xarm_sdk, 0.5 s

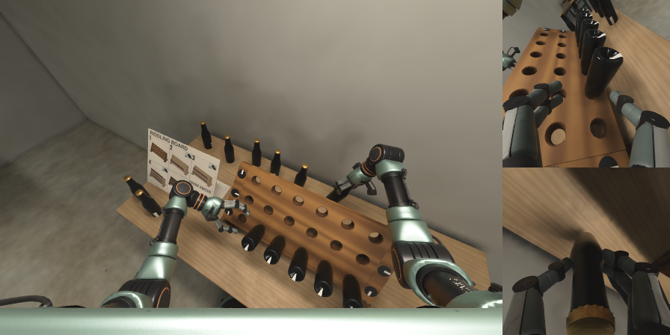R 550 -393 183, 9 15 -98, -25 96 12, 41, tips 0 -29 145, 12 29 146, -12 28 146. L 407 42 189, -24 -86 -46, -54 51 -67, 71, tips 0 44 146, 12 -43 147, -12 -43 147. Base. Head 0 52. Camera 130 -1 862, 62 0 -78, 0 -100 0
right.set_servo_cartesian([550.4, -393.0, 183.5, 172.9, 7.1, -166.5])
right.set_gripper_position(274)
right.move_thumb(0.0, -29.0, 144.7)
right.move_index(11.5, 29.3, 146.4)
right.move_middle(-11.5, 28.2, 146.0)
left.set_servo_cartesian([406.9, 41.7, 188.7, -124.1, -35.6, -174.3])
left.set_gripper_position(475)
left.move_thumb(0.0, 44.4, 145.5)
left.move_index(11.5, -43.3, 147.0)
left.move_middle(-11.5, -43.1, 146.9)
base.move(0.0, 0.0, 0.0)
head.move(0.0, 51.5)

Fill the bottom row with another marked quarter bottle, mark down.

right.set_servo_cartesian([572.3, -280.8, 246.5, 158.1, 20.6, -171.8])
right.set_gripper_position(177)
right.move_thumb(0.0, 2.3, 131.3)
right.move_index(11.5, 2.4, 137.4)
right.move_middle(-11.5, 3.3, 137.9)
left.set_servo_cartesian([465.0, 43.4, 259.8, -139.8, -63.0, -137.7])
left.set_gripper_position(501)
left.move_thumb(0.0, 46.2, 145.4)
left.move_index(11.5, -45.5, 146.8)
left.move_middle(-11.5, -45.0, 146.8)
base.move(0.0, -0.2, 0.0)
head.move(-0.1, 51.6)
